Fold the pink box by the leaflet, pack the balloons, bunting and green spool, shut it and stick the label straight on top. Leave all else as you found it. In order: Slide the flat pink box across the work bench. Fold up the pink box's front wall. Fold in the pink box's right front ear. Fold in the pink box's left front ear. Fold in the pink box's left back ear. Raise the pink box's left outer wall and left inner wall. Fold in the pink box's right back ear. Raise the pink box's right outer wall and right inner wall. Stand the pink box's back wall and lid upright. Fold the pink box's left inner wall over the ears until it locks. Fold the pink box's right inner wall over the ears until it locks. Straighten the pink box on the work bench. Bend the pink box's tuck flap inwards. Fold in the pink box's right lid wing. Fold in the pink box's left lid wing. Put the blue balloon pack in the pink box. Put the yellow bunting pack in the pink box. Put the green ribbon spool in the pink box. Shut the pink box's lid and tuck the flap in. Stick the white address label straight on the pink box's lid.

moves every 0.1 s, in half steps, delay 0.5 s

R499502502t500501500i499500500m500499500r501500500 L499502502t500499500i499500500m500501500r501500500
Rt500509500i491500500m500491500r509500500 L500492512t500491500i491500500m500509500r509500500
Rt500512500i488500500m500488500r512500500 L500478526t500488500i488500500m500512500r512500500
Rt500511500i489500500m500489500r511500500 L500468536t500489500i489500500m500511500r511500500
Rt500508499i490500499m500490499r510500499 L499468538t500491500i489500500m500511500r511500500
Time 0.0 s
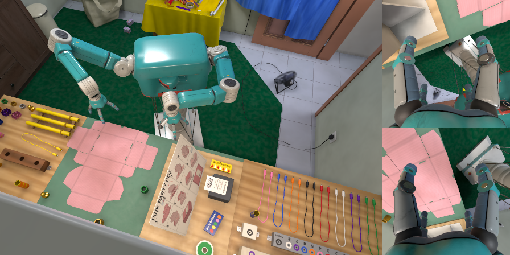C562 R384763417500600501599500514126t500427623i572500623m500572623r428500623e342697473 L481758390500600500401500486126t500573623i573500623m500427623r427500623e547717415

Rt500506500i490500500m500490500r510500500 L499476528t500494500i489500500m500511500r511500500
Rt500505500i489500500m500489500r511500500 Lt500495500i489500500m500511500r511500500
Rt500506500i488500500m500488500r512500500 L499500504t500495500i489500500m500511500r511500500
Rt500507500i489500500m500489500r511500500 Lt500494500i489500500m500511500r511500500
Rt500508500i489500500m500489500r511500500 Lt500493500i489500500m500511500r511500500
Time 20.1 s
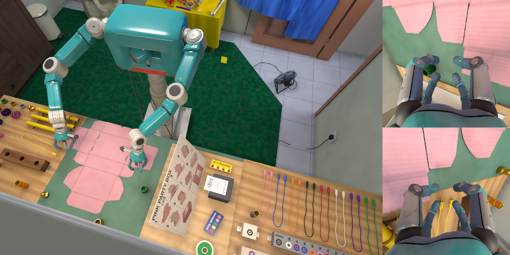C562 R325798375488590458415469458039t500473623i527500623m500527623r473500623e317738468 L432798346488590458449531581039t500526623i526500623m500474623r474500623e486729418

hold
R498518496 L504518493491500503500
R496534492 L509538487482498505500
R497540491 L510546488481498507500
R497538491 L507544490484500506500
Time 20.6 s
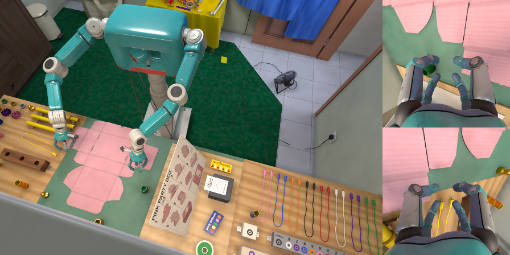C562 R326798375488590458415469458039t500473623i527500623m500527623r473500623e317738468 L432798346488590458449531581039t500526623i526500623m500474623r474500623e487731418

R496536495 L504540493488500504500
R501532503 L502534501
R509520523 L510520521
R518506543 L520506542e571504482
R523502556t500498501 L527502554t500501500e581502482
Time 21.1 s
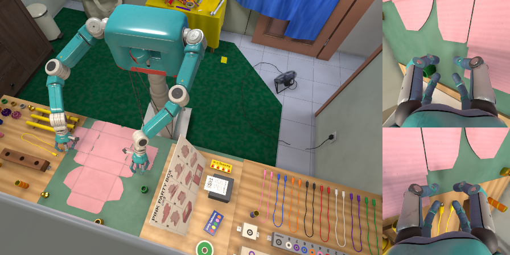C562 R325803373488590458415469458039t500473623i527500623m500527623r473500623e320740467 L433804343486585449448537577039t500526623i526500623m500474623r474500623e489735419

R523502556 L524502554
R521502555t500497501 L521504555t500502500
R521502555e475506541 L524502554
R523500556 L524502554
R524500554t500497501 L524502551t500502501
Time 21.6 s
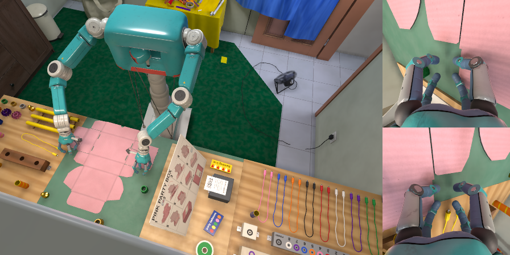C562 R326809377488590458415469458037t500475622i527500623m500527623r474500623e319743469 L436811346485582445447540575038t500525623i526500623m500474623r474500623e495739419

R523500553t500497501 L523502553
R520500549 L522502550
R512502532 L514502530
L505504511
R502502501
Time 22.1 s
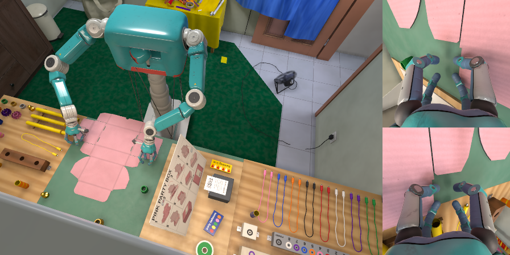C562 R332809392488590458415469458039t500474623i527500623m500527623r474500623e312744480 L442811361484582445447540575039t500526623i526500623m500474623r474500623e511739417

hold
R502498501t500495500i504500500m500504500r496500500 L500498500t500506501i504500500m500496500r496500500
R506482502t500484500i513500500m500513500r487500500 L500476500t500516501i512500500m500488500r485500500
R513464502t500474498i520500500m500520500r479500500 L498450499t500527499i520500500m500480500r478500499
R518454502499500502500t500477499i523500500m500523500r477500500 L499438497t500520499i519500500m500481500r480500500
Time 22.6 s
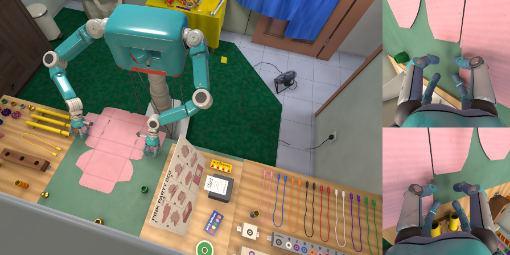C562 R336809402488590458415469458040t500473623i527500623m500527623r474500623e309743486 L446811370484582445447540575039t500526623i526500623m500474623r474500623e518739418

R518454502t500487500 L499442497t500510499r488500500
R518456502t500497501 L498464499t500501500
R515458503
R509474504t500501500
Lt500499500
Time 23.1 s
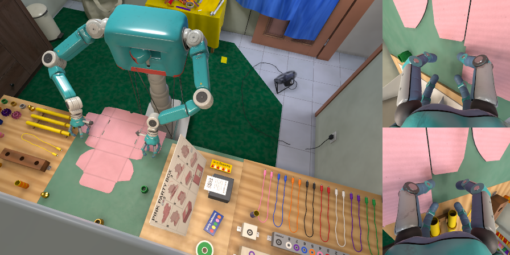C562 R338805402489590458415469458063t500459624i536500623m500536623r464500623e308742486 L446805370484582445447540575062t500540624i535500624m500465624r463500624e520736417

hold
hold
B502500495
B507500483
B511500470
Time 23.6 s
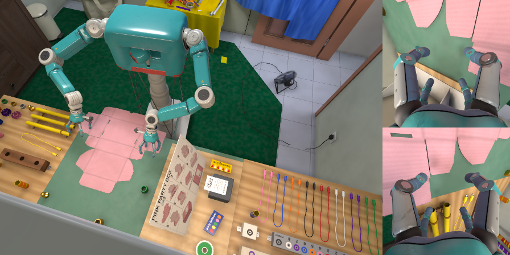C562 R342794402488590458415469458092t500447624i552500623m500552623r448500623e307737484 L446797370484582445447540575085t500550623i548500623m500452623r452500624e521732415

L497502501 B512499467
B507498480
hold
L505498503
L502498504
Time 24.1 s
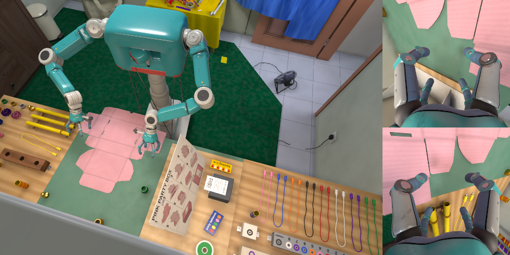C562 R340794403487590458414469459092t500447623i553500623m500553623r448500623e306737485 L443797369484582445448540576084t500549623i548500623m500452623r451500624e519732413

hold
hold
hold
R531500525496496492500 L485502519505522492500 B500500500
R561502545488492485500 L469506532510544481500
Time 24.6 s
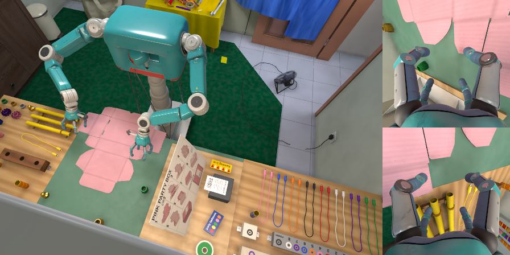C562 R333794407485590459412469465092t500447623i553500623m500553623r448500623e305737491 L434797366480582446453540579084t500549623i548500623m500452623r451500624e513732405

R572504554486490481500 L462506540513552477500
R574502555488490482500 L464506541514552475500
R575502554488488482500 L464506541515554477500
R573504553488488482500 L462508540514552478500
R572504554489490481500 L462508540514552478500
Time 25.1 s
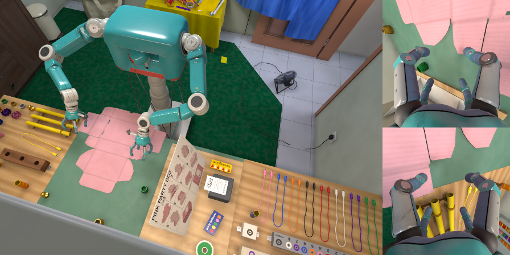C562 R336794408487590458412470464092t500447623i553500623m500553623r448500623e304738492 L433797367479583449459540582084t500549623i548500623m500452623r451500624e512731405

R572504554489490481500 L462508540513554477500
R572506554486490481500 L462506540513554477500
R572506554486490481500 L461506541513552477500
R572506554488488482500 L461508541514552475500
R571506556489488483500e524544551 L462510540513552477500
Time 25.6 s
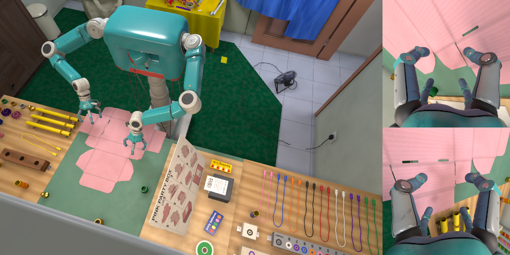C562 R356795423507585448411481458092t500447623i553500623m500553623r448500623e303742504 L422799378478594472511531594084t500549623i548500623m500452623r451500624e501725404

R571508556489490481500e539562571 L468524531511542483500
R566512553488490482500e551566583 L479540522508528488500
R552526541492492487500e561564583 L491548513504516493500
R535542527494494491500e563554575 L498548503
R517558514e550538552 L501544498
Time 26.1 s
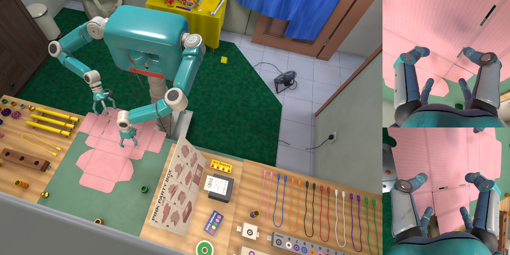C562 R376795438527575440413492451092t500447623i553500623m500553623r448500623e305750515 L412801389491599493560511579084t500549623i548500623m500452623r451500624e483725407

R503564499e534524525 L500536500
R494538477501500498500e520518499 L500524500m500499500
R488502461e509514479 Li501500500m500498500
R490470465
R494448477502500501500 Lm500498500
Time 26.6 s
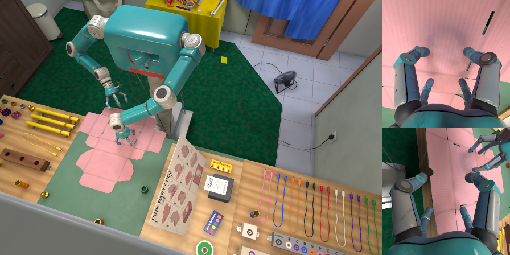C562 R391800449542565437417499444092t500447623i553500623m500553623r448500623e319766536 L407811394500600501578499563084t500549623i548500623m500452623r451500624e471732415

R494442477503500502500 L502522501m500497501
R493444467505500503500 Li501500501
R491450456507500504500r505500501
R489458447508500505500r508500501 Lr501500501
R487470439512500508500r510500501 Li502500501m500497500
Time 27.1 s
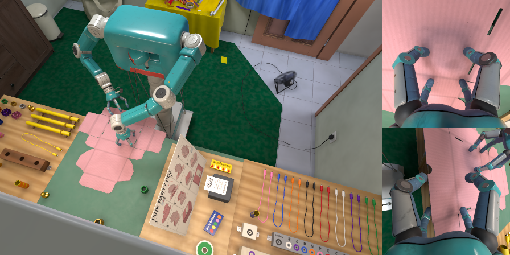C562 R391805444543564437417500444092t500447623i553500623m500553623r447500623e323771536 L407813394500600499577501563083t500549623i548500623m500452623r451500622e470733416

R487482432513500509500r512500501
R488496430515500510500r514500501 Li502500501r502500501
R489510433517500511500r514500501e500480412
R491528441515500510500r514500501
R491540448512500508500
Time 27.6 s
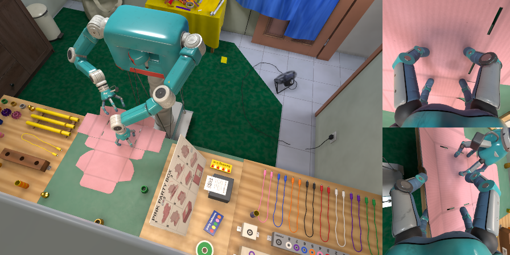C562 R389791436541569441417500444092t500447623i553500623m500553623r440500622e319769521 L406813393500600499577501564084t500549623i548500623m500451623r450500623e470733416

R494532470506498506500r511500501
R499512490r508500501
R506480516r506500501
R511454538t500503500i496500500m500496500r508500500 L504520505t500504500i506500501m500494500r498500501
R513448554500502500500t500512500i488500500m500488500r512500500 L506500509t500507500i511500501m500490500r493500502
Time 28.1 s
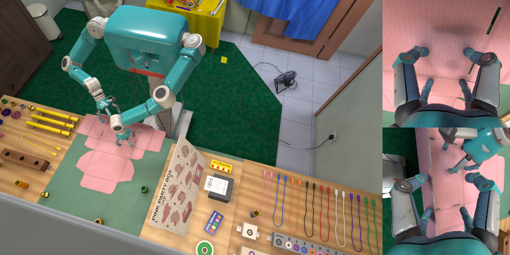C562 R386791420533581452417500444092t500447623i553500623m500553623r446500622e319765498 L406813393500600499577501564085t500549623i549500623m500451623r450500623e470733416

R513456561504502501500t500512500r506500500 L507480519i513500501m500489500r492500502
R503478557513502506500t500510500i488500500m500488500r505500500 L510472540i508500500m500496500r493500501
R493498551518504509500t500504500i495500500m500495500r503500500 L514472562i500500499m500501500r498500499
R488512544521506511500t500505500i495500500m500495500 L515484568i497500499r501500499
R484516542523506513500t500504499i494500499m500494499r507500499 L513494556
